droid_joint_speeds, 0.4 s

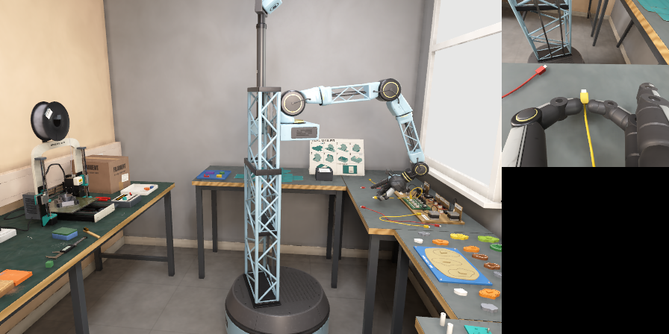R joints 12 77 -2 81 18 68 -92, 581 -47 41, -61 40 -69, 45 88 12, 6, tips 0 -17 158, 30 102 174, 0 13 161, -30 106 171. Torso joints 738. Base. Camera -506 -1774 635, 19 96 -21, 98 -19 0

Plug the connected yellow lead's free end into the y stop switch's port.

[-0.32, -0.49, -0.25, 0.43, 0.00, -0.41, 0.09, 1.00, 0.000, 0.008, -0.005, 0.000, 0.000, 0.000, 0.000, -0.010, -0.007, 0.000, -0.008, 0.005, 0.001, 0.000, 0.000, 0.000]
